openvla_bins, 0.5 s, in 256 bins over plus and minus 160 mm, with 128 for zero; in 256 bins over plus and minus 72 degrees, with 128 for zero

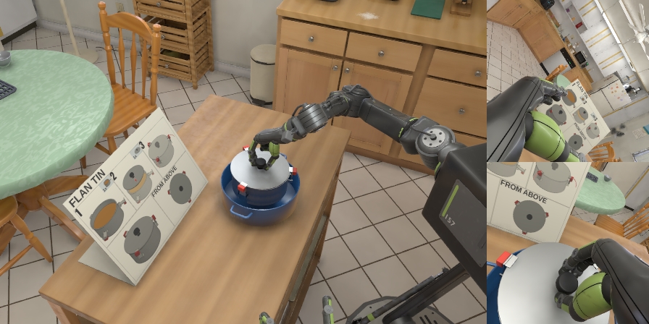R 53 5 1268, -18 82 54, -84 -42 35, 20, tips 15 30 123, 25 66 125, 6 63 124, -10 43 56, -22 42 51. L 94 266 765, -27 -73 63, 96 -22 15, 96, tips 15 12 123, 21 -106 124, 4 -106 125, -13 -107 122, -28 -104 102. Base. Camera 1031, 0 -72 -69

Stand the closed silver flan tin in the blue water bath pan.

128 156 155 128 128 128 13 128 128 128 128 128 128 128 128 128 128 128 128 128 128 128 128 128 128 128 128 128 255 128 128 128 128 128 128 128 128 128 128 128 128 128 128 128 128 128 128
